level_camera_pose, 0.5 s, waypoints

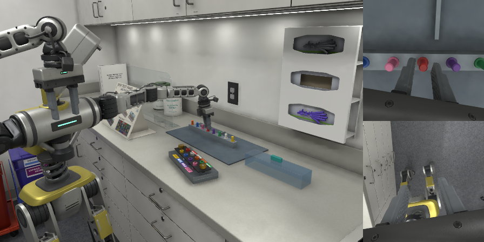R -314 204 740, 0 100 0, -63 0 -78, 47. L 128 540 1559, 14 99 6, 38 0 -93, 26. Base. Camera 610, -1 31 95, 100 4 0
R422551435500600500437500422047 L532635640514599506538500407026 B500500500

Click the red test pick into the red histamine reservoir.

L533638640514599506537500407026
